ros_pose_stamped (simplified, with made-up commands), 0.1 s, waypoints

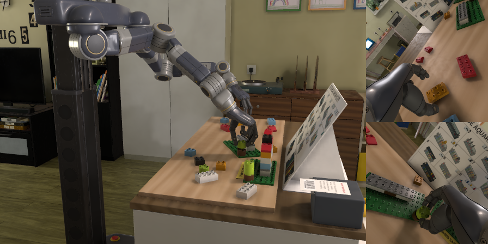R 569 -29 70, -3 5 -100, 97 24 -2, 25, tips 14 24 124, 24 65 125, 6 63 125, -10 43 56, -22 42 51. L 494 429 69, 0 0 -100, -87 49 0, 72, tips 15 -4 125, 24 -89 126, 7 -93 125, -10 -40 66, -22 -39 60. Base. Camera 716 -1287 456, -27 93 -24, 96 28 -1
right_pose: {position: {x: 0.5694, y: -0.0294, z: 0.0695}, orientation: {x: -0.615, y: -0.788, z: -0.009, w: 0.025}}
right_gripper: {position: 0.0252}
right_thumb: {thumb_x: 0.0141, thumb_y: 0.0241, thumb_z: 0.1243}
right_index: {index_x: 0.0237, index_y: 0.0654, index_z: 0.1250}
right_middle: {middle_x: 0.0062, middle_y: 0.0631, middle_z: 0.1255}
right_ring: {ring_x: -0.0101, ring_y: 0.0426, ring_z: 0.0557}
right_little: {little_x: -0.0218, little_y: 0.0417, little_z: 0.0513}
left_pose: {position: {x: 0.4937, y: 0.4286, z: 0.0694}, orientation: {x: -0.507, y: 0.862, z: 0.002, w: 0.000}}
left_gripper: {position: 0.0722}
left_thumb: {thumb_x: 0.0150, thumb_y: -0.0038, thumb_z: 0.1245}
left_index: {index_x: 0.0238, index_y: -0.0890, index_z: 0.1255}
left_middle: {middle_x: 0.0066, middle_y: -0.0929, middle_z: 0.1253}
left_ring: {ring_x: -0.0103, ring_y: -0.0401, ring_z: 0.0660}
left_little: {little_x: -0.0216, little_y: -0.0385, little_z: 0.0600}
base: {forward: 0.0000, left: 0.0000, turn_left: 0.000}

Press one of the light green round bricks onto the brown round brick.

right_pose: {position: {x: 0.5682, y: -0.0298, z: 0.0605}, orientation: {x: -0.615, y: -0.788, z: -0.009, w: 0.024}}
right_gripper: {position: 0.0101}
right_thumb: {thumb_x: 0.0141, thumb_y: 0.0340, thumb_z: 0.1223}
right_index: {index_x: 0.0233, index_y: 0.0622, index_z: 0.1242}
right_middle: {middle_x: 0.0057, middle_y: 0.0571, middle_z: 0.1229}
right_ring: {ring_x: -0.0095, ring_y: 0.0413, ring_z: 0.0564}
right_little: {little_x: -0.0210, little_y: 0.0408, little_z: 0.0521}
left_pose: {position: {x: 0.4939, y: 0.4287, z: 0.0690}, orientation: {x: -0.507, y: 0.862, z: 0.001, w: 0.000}}
left_gripper: {position: 0.0499}
left_thumb: {thumb_x: 0.0150, thumb_y: -0.0163, thumb_z: 0.1245}
left_index: {index_x: 0.0237, index_y: -0.0771, index_z: 0.1255}
left_middle: {middle_x: 0.0066, middle_y: -0.0807, middle_z: 0.1253}
left_ring: {ring_x: -0.0104, ring_y: -0.0401, ring_z: 0.0659}
left_little: {little_x: -0.0227, little_y: -0.0392, little_z: 0.0593}
base: {forward: -0.0004, left: 0.0000, turn_left: 0.000}
